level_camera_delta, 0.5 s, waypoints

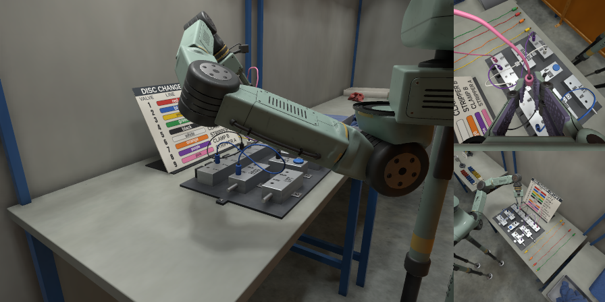R 67 123 916, 56 80 20, 32 1 -95, 15. Base. Camera 362, -1 31 95, 100 2 0

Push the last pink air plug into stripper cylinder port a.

R581572538504506486485 B500500500
